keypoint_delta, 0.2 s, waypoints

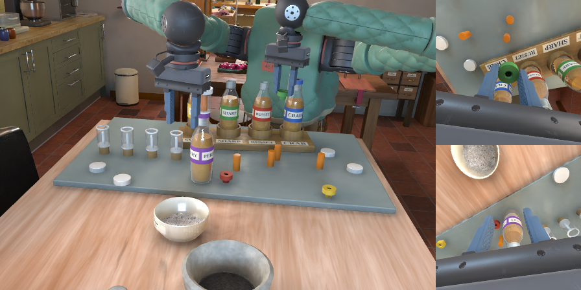R -65 317 864, 0 100 0, -93 0 37, 49. L 195 307 1111, 1 100 0, -85 1 53, 31. Base. Camera 1449, 2 40 92, 100 -4 0

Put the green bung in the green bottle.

R499522500495500500503499497 L459477531506499493495499506
